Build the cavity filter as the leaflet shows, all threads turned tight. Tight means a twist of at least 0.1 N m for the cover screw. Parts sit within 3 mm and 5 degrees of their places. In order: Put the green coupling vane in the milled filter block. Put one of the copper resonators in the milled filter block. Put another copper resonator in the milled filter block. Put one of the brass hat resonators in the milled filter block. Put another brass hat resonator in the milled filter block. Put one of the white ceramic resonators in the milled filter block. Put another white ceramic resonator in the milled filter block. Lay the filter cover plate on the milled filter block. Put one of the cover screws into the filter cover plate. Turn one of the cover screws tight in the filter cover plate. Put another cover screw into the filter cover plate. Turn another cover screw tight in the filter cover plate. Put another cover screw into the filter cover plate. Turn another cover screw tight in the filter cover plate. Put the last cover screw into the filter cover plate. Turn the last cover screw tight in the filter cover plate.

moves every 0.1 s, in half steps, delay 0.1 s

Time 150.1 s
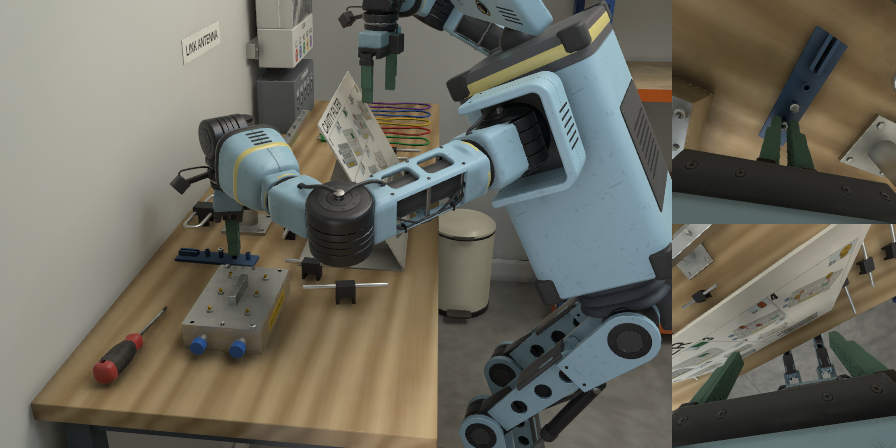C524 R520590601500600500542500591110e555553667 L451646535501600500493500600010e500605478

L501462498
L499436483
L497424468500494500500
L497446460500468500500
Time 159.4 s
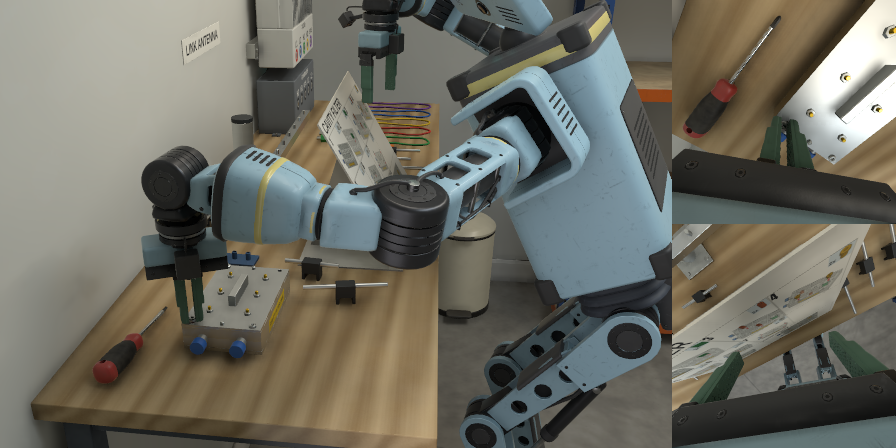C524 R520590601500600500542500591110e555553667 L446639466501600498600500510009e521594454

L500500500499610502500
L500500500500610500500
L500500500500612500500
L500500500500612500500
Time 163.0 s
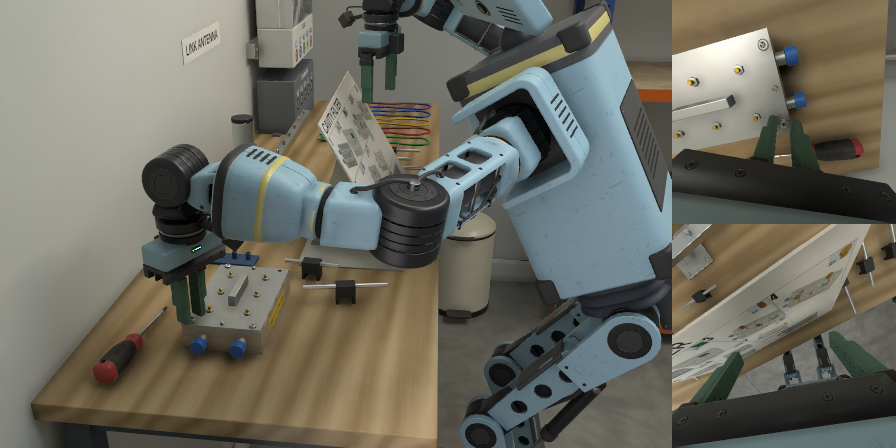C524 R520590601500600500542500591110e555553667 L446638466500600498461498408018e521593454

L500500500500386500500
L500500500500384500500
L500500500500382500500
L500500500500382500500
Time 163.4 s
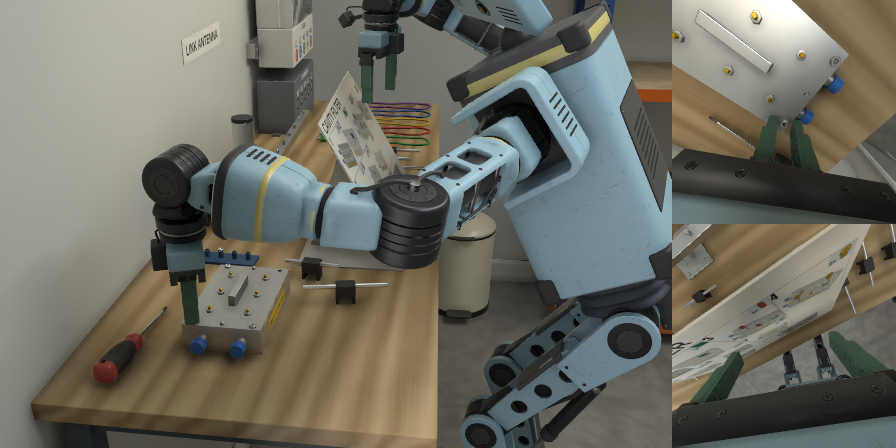C524 R520590601500600500542500591110e555553667 L446638466500600498545498411018e521594454

L500500500500382500500e501494498
L500500500500382500500
L500502500502382501500
L500506500501382498500
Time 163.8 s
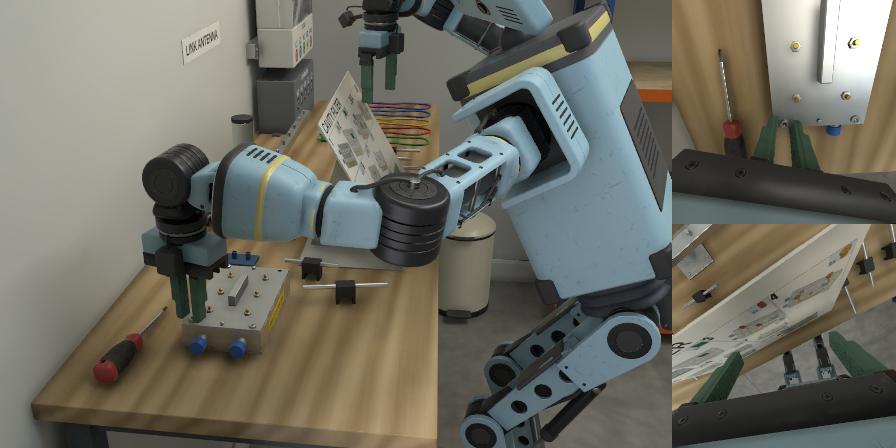C524 R520590601500600500542500591110e555553667 L446638466500600498598500480018e521593454

L501504498501384498500
L500502500500382500500
L500500500500380500500
L500500500500388500482
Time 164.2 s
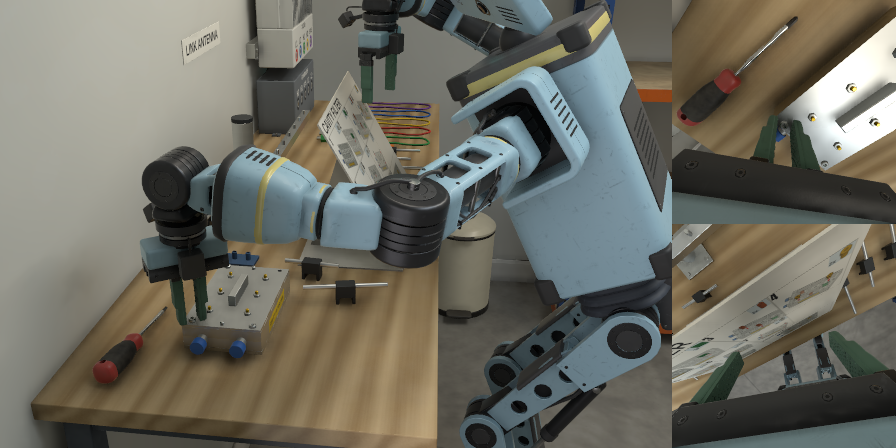C524 R520590601500600500542500591110e555553667 L446639466500600498577501564018e521593454

L500502500500428500500
L500500500500472500500
hold
hold
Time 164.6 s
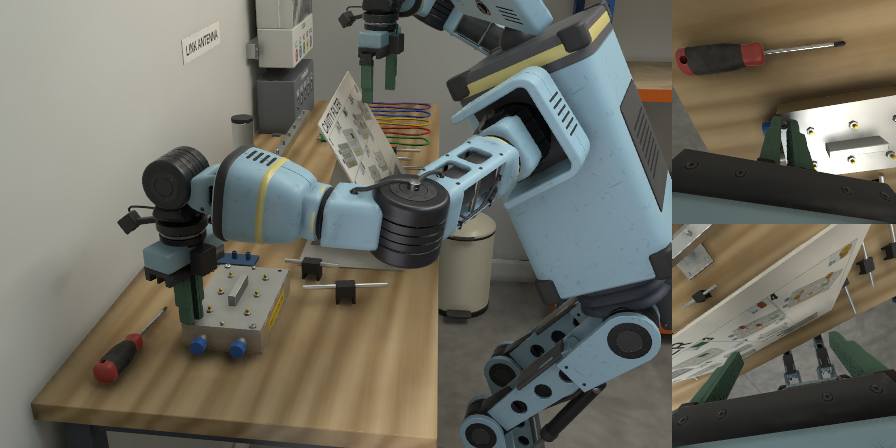C524 R520590601500600500542500591110e555553667 L446639466500600498553502585009e521593454

hold
L500500500500550500500
L500500500500600500500
L500500500500616500500
L500500500500616500500
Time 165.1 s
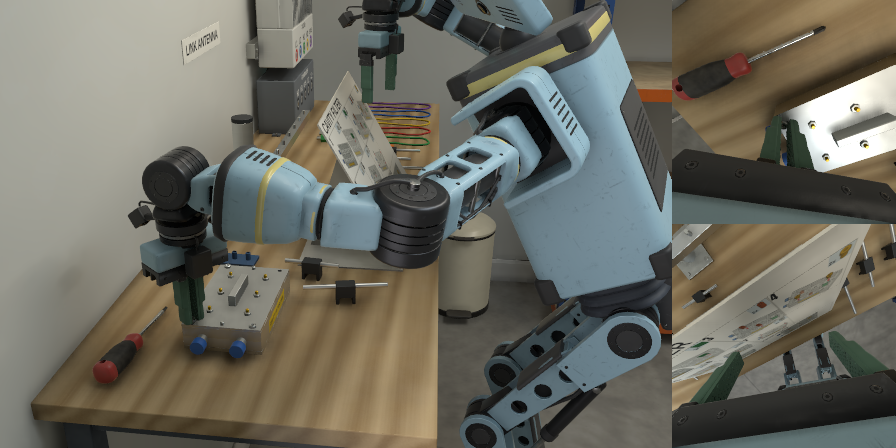C524 R520590601500600500542500591110e555553667 L446639466500600498586501551009e521593454

L500500500500618500500
L500500500500620500500
L500500500500616500500
L500500500499616502500
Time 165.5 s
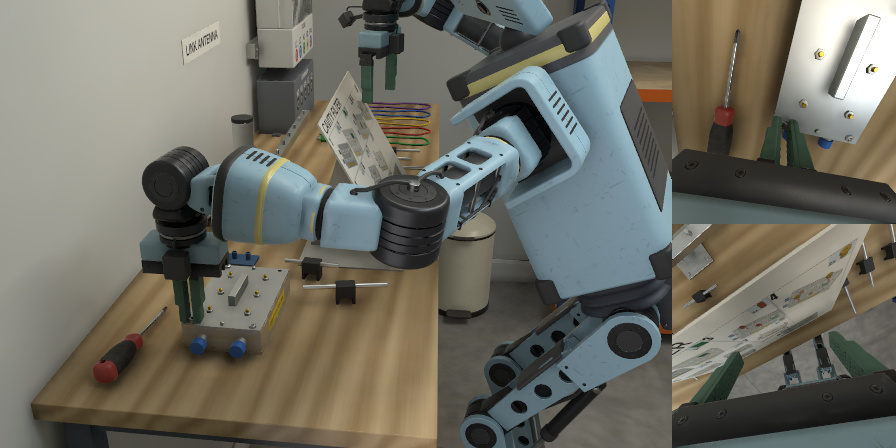C524 R520590601500600500542500591110e555553667 L446639466500600498594499465009e521594454

L500500500499618502500
L498500499500618500500
L498500499500618500500e498496499
L498500499500618500500
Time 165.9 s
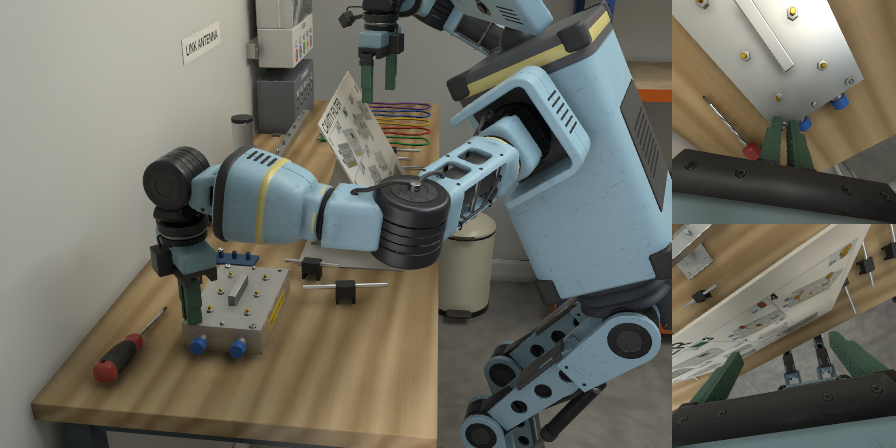C524 R520590601500600500542500591110e555553667 L446639466501600498532498405009e521593454

L498500499502618501500
L499500502501618502500
L499500502501616502500
L499500502500618500500
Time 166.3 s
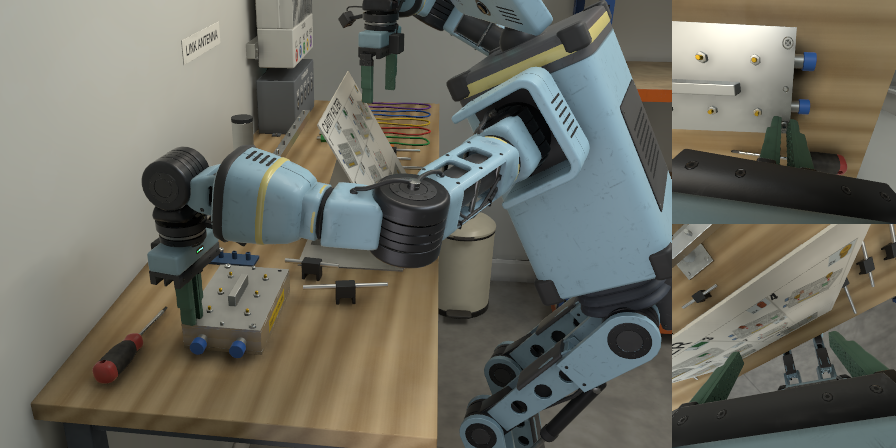C524 R520590600500600500542500591110e555553667 L446639466500600499447499415009e521593454

L499500502500618500500
L499500502500618500500
L499500502500618500500
L499500502502618501500
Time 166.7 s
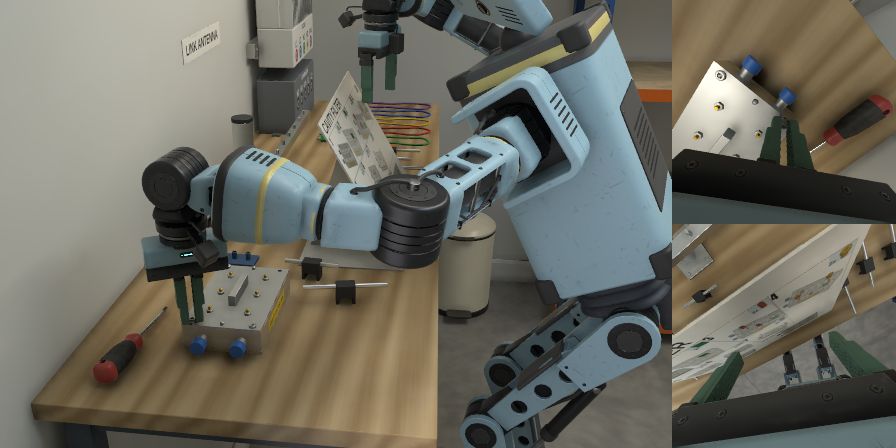C524 R520590600500600500542500591110e555553667 L446639466501600498401500488009e521593454

L499500502502618501500
L499500502500616500500
L499500502500620500500
L499500502502620501500
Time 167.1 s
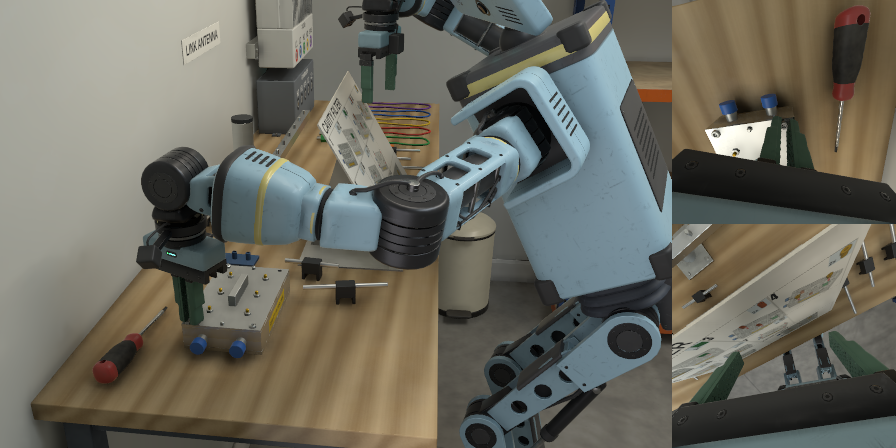C524 R520590600500600500542500591110e555553667 L446639466501600498428502570009e521594454

L499500502502618501500
L499500502500602500510
L500498500500518500509e501490496
L500498500500430500500
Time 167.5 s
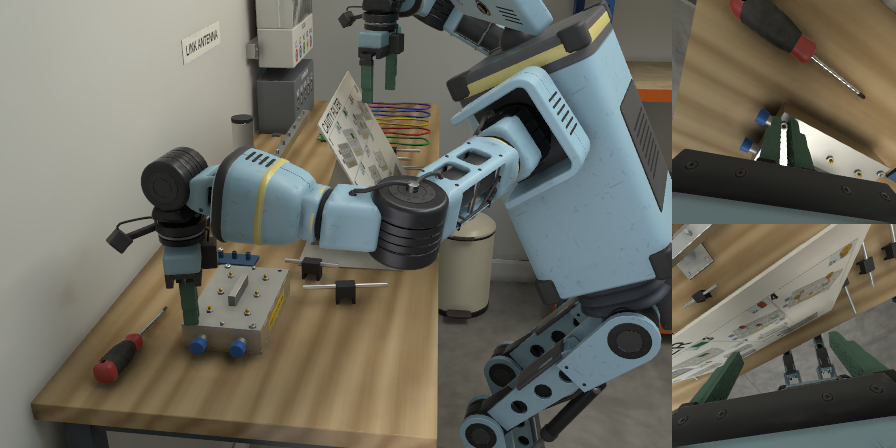C524 R520590601500600500542500591110e555553667 L446639466501600498495502600019e520593454

L501494498500390500500
L502498501500384500500
L500498500500384500500
L500500500500382500500
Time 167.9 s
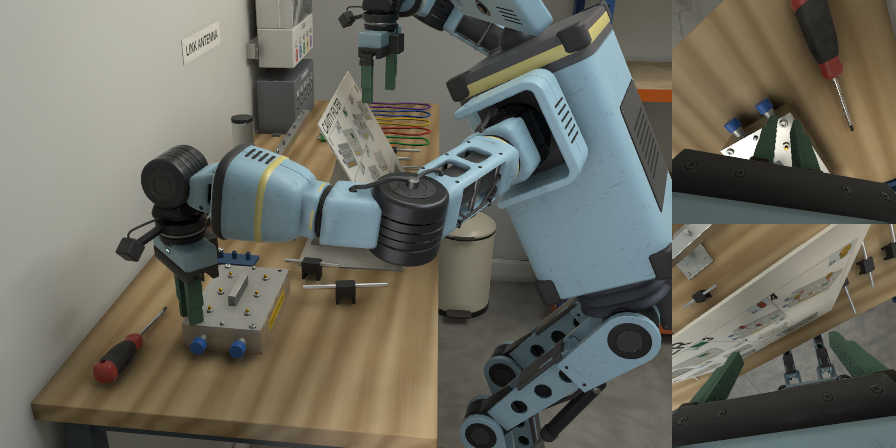C524 R520590601500600500542500591110e555553667 L446638466500600498425501566018e521593454

L500500500500382500500
L500500500500384500500
L500500500500382500500
L500500500500382500500
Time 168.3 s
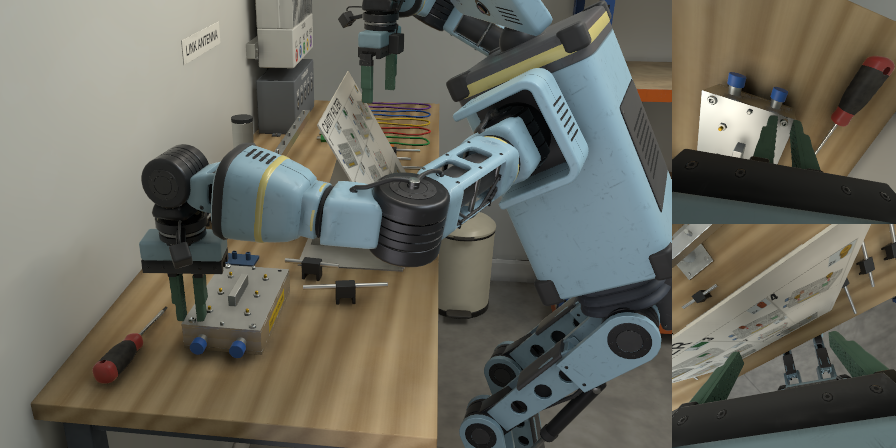C524 R520590601500600500542500591110e555553667 L446638466500600499401500483018e521593454

L500500500500384500500
L500500500500386500500
L500500500500388500500
L500500500500388500500
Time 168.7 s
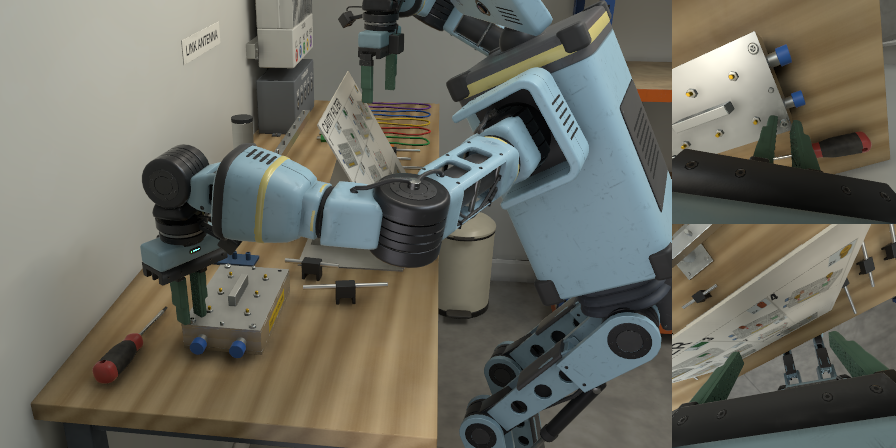C524 R520590601500600500542500591110e555553667 L446638466500600498450499414018e521593454

L500500500500386500500
L500500500500384500500
L500500500500384500500
L500500500501382498500
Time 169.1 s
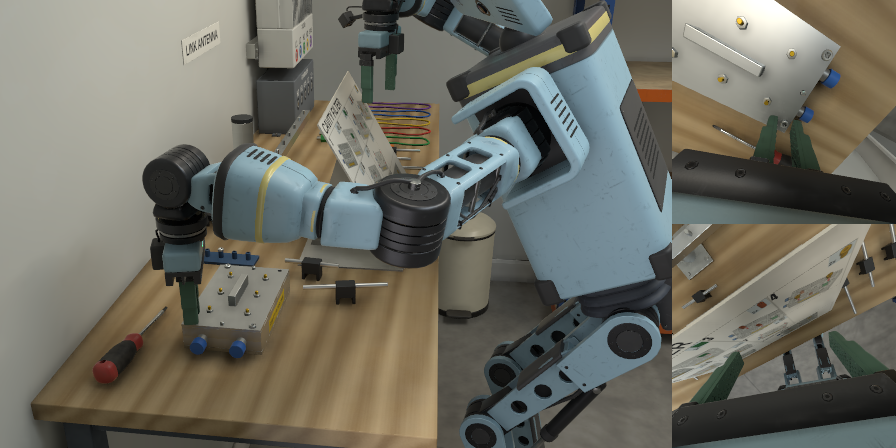C524 R520590601500600500542500591110e555553667 L446638466500600498534498406018e521593454

L500500500501382498500
L500500500500382500500
L500502500500382500500
L500504500500382500500
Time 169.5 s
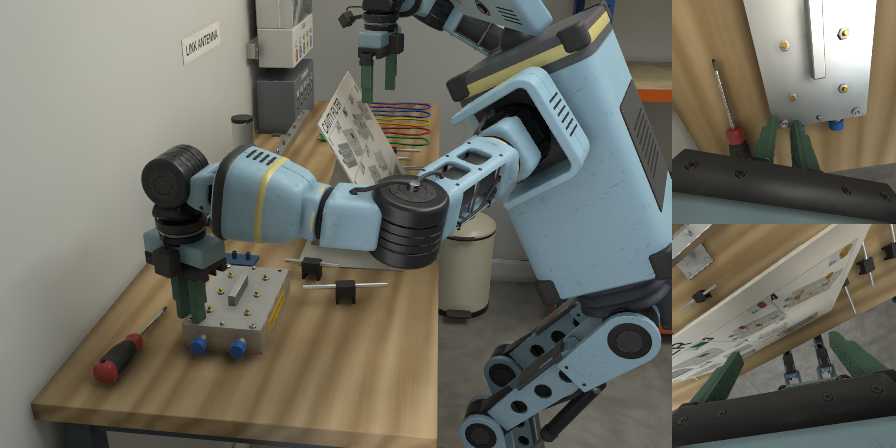C524 R520590601500600500542500591110e555553667 L446638466500600498594499466018e521594454

L500504500500382500500
L500504500500382500500e501496498
L500502500501382498500
L500500500501384498482
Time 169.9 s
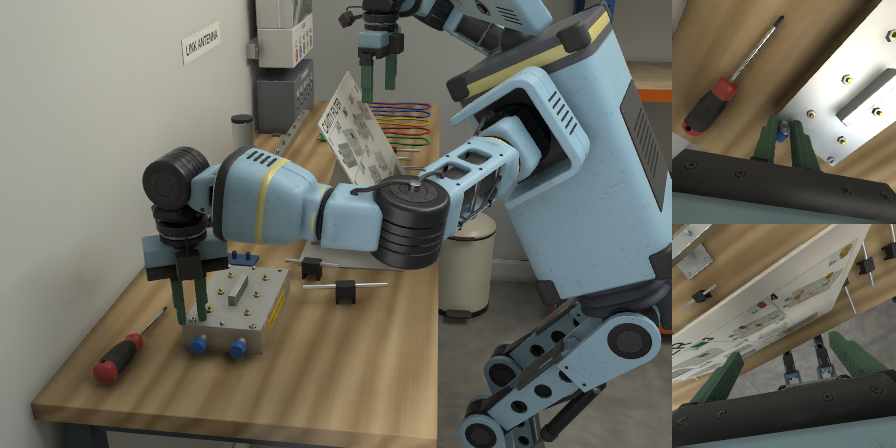C524 R520590601500600500542500591110e555553667 L446639466500600498585501553018e521593454

L500500500500422500500
L500500500500470500500
hold
hold
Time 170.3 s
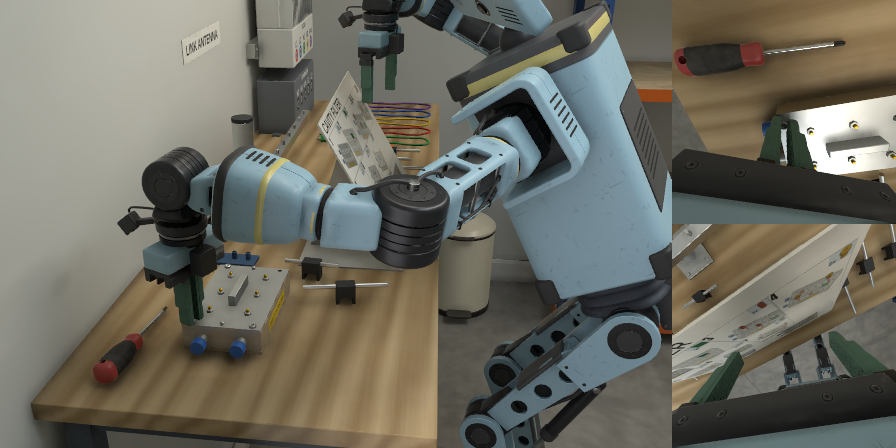C524 R520590601500600500542500591110e555553667 L446639466501600498553501585009e521593454

hold
L500500500500550500500
L500500500500598500500
L500500500500614500500
L500500500499618502500
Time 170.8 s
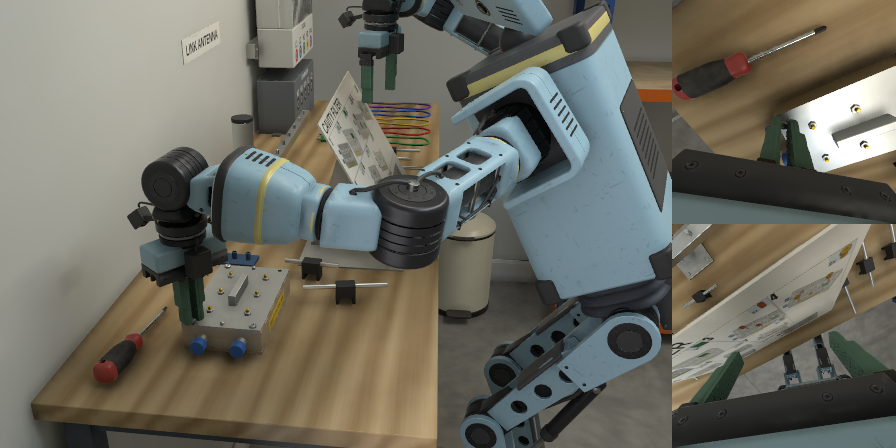C524 R520590601500600500542500591110e555553667 L446639466501600498586500552009e521594454

L500500500501618502500
L500500500500618500500
L500500500500620500500
L500500500500618500500
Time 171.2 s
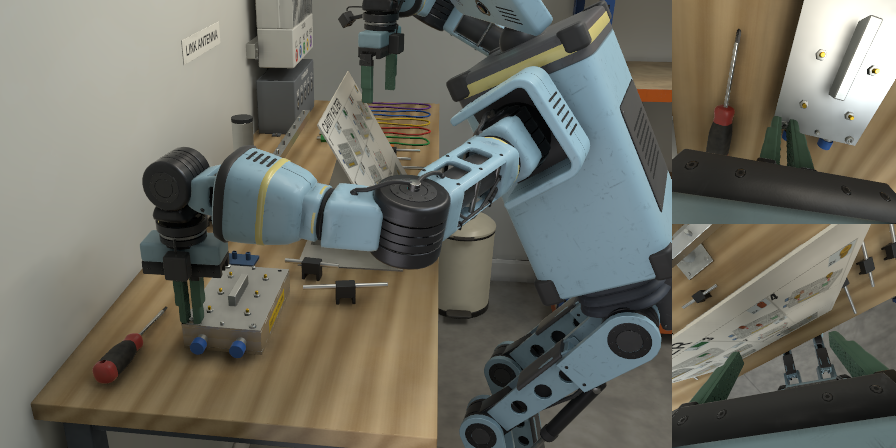C524 R520590601500600500542500591110e555553667 L446639466500600498594499466009e521594454

L500500500500618500500
L498500499499618502500e503494497
L498500499501618502500
L498500499502618501500
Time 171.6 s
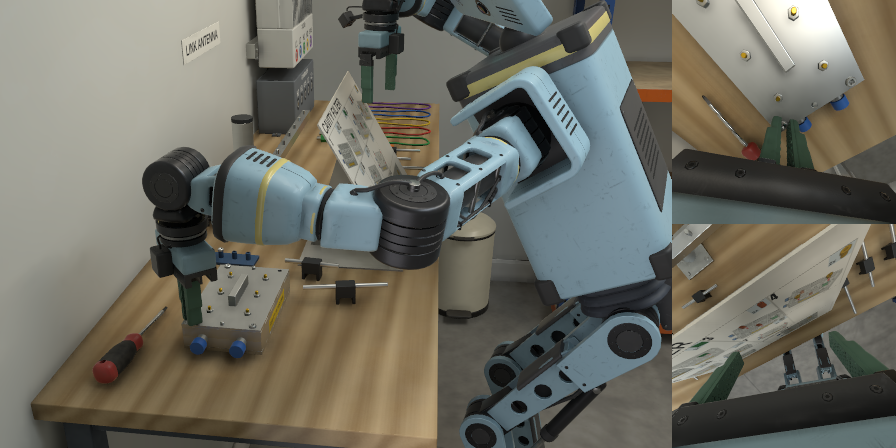C524 R520590601500600500542500591110e555553667 L446639466500600498532498405009e521593454

L498500499500618500500
L498500501499618502500
L498500501499616502500
L499500502499618502500
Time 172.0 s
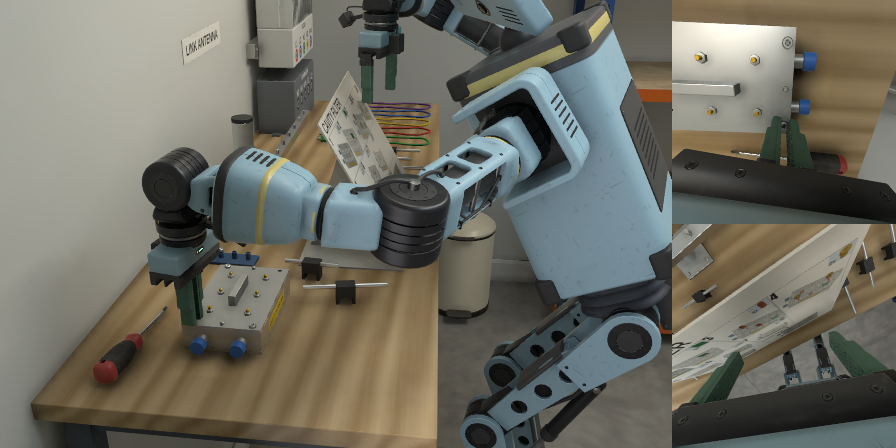C524 R520590600500600500542500591110e555553667 L446639466500600498447499415009e521593454

L499500502500618500500
L499500502500618500500
L499500502502618501500
L499500502502618501500
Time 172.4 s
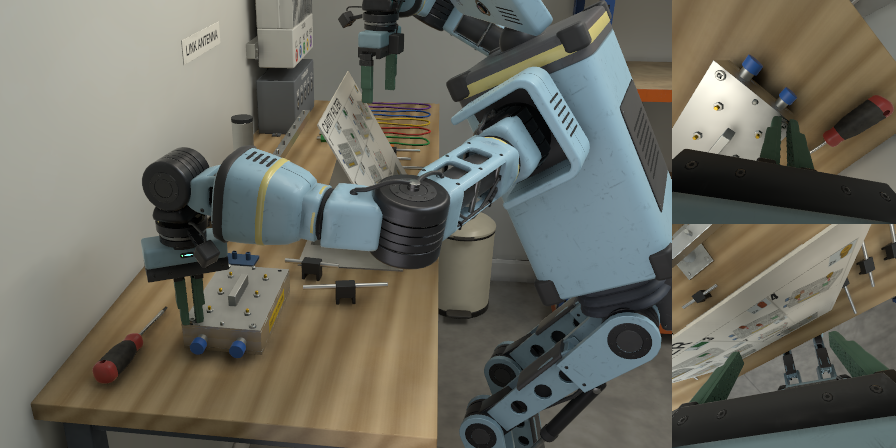C524 R520590600500600500542500591110e555553667 L446639466500600498401500488009e521593454

L499500502500616500500
L499500502500618500500
L499500502500620500500
L499500502500618500500e501492498
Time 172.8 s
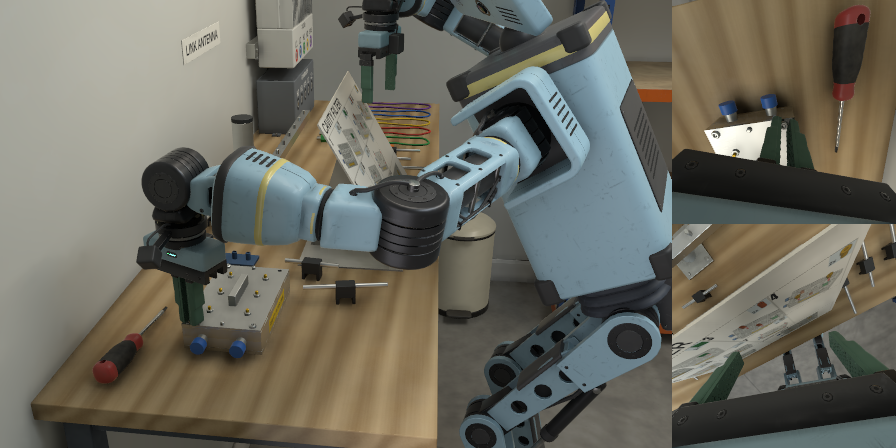C524 R520590600500600500542500591110e555553667 L446639466501600498428502570009e521594454

L499500502502616501500
L499500502502600501510
L500498500500520500509
L502498501500430500500
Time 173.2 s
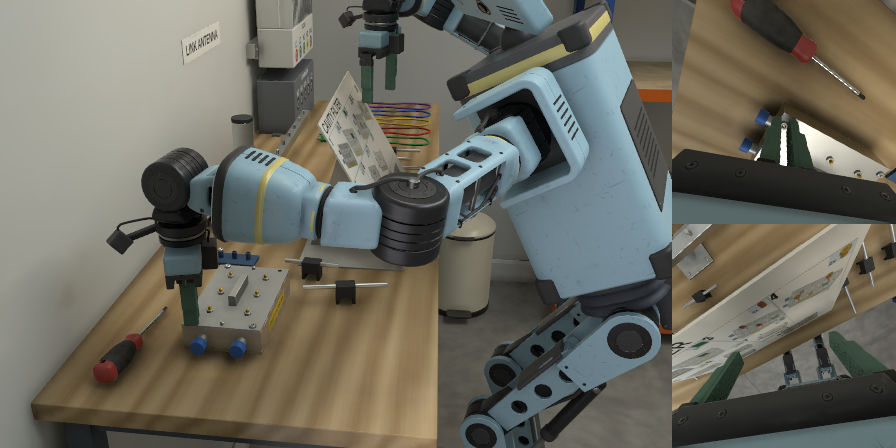C524 R520590601500600500542500591110e555553668 L446639466500600499495501600019e521593454

L502496501500390500500
L501496498500384500500
L498498499500382500500
L500500500501380498500
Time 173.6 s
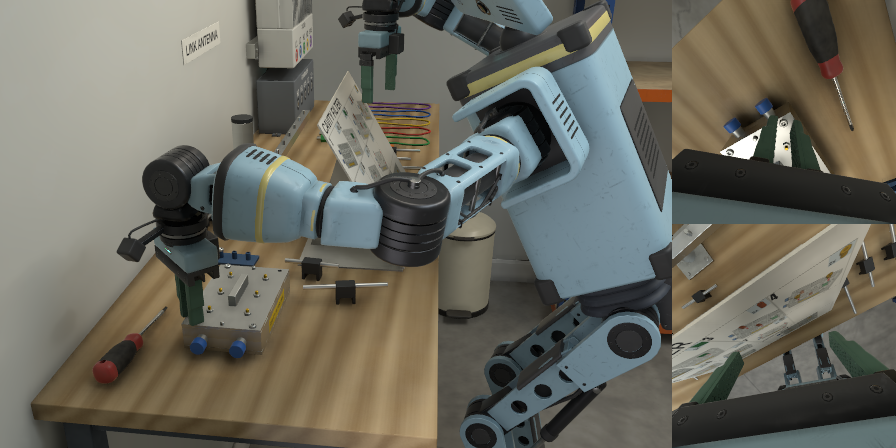C524 R520590601500600500542500591110e555553667 L446639466500600498424501566018e521593454

L500500500501382498500
L500500500500384500500
L500500500500384500500
L500500500500382500500
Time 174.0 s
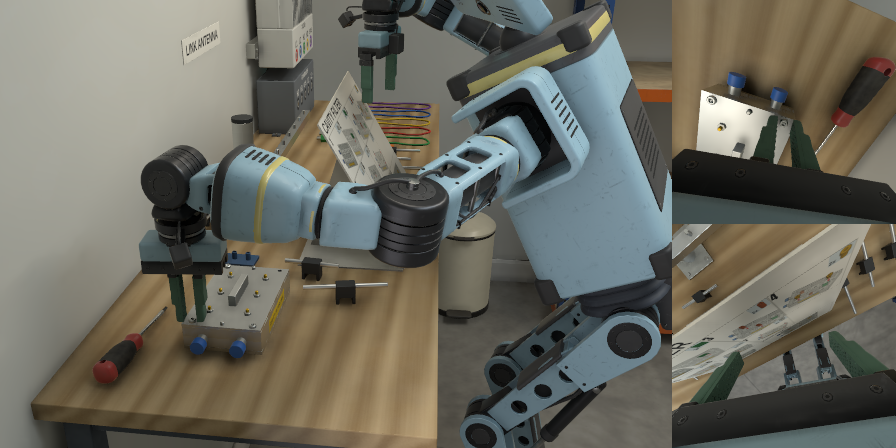C524 R520590601500600500542500591110e555553667 L446639466501600499401500483018e521593454

L500500500500382500500
L500500500500386500500
L500500500500388500500
L500500500500388500500
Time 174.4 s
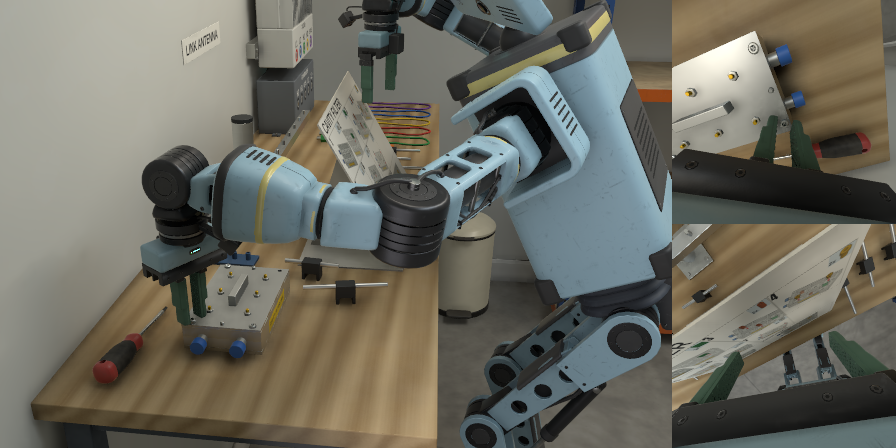C524 R520590601500600500542500591110e555553667 L446639466500600499450499413018e521593454

L500500500500386500500
L500500500500384500500
L500500500500382500500
L500500500501384498500
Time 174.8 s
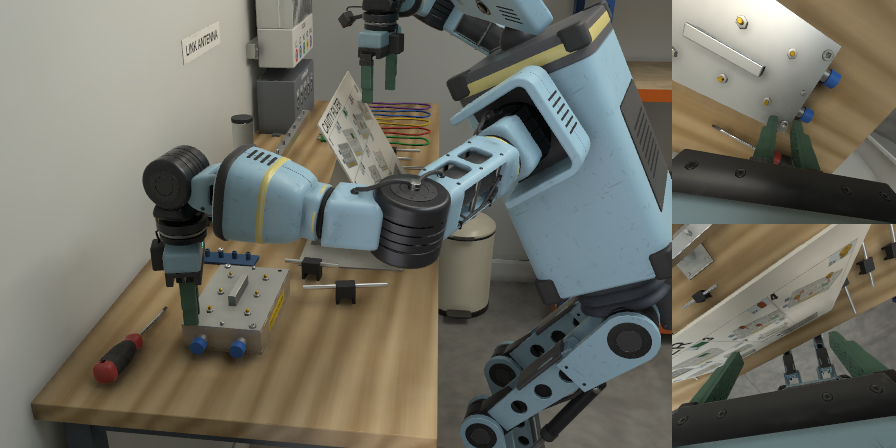C524 R520590601500600500542500591110e555553667 L446639466500600498534499406018e521593454

L500500500501382498500
L500500500500382500500e499494498
L500502500500382500500
L500502500500382500500
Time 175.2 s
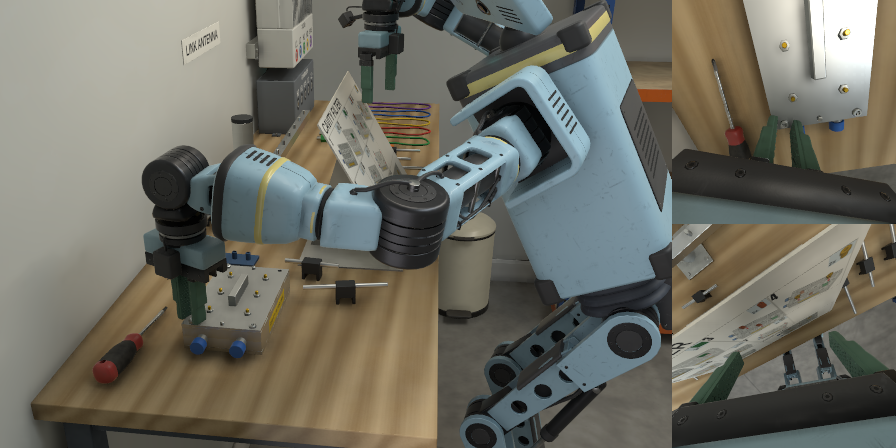C524 R520590601500600500542500591110e555553667 L446639466500600498594500467018e521593454

L500504500501382498500
L500504500501382498500
L500504500500382500500
L500500500500386500482
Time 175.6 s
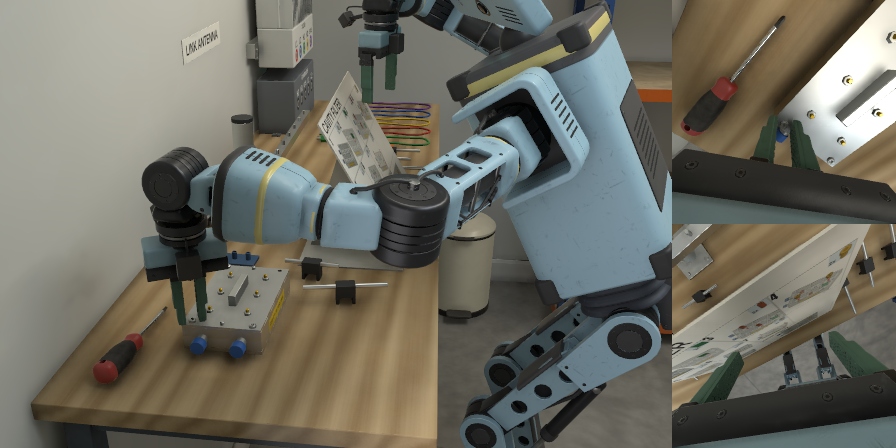C524 R520590601500600500542500591110e555553667 L446639466500600498585500553018e521593454

L500498500500422500500
L500500500500468500500
hold
hold
